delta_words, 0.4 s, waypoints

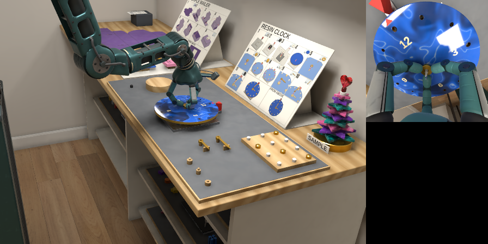R 31 573 1263, 0 100 1, -61 1 -79, 20, tips 0 -19 136, 16 9 136, -15 8 137. Base. Camera 1467, 2 45 89, 100 -4 0

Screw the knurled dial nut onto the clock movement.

R left 1 down 1 near 1 tipaway 0 open 8t500495500i504502500m497502500 B500500500
